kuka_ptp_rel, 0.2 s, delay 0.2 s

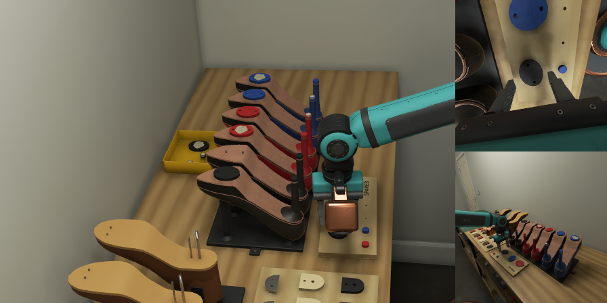R joints -14 -11 120 0 71 -93, 515 110 56, 0 0 -100, -96 -28 0, 61. Base. Camera 216 1468 1174, 32 -77 -55, -94 -33 -8

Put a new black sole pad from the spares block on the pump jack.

PTP_REL {A1 0.25, A2 0.32, A3 1.18, A4 0.00, A5 -1.50, A6 -0.25}
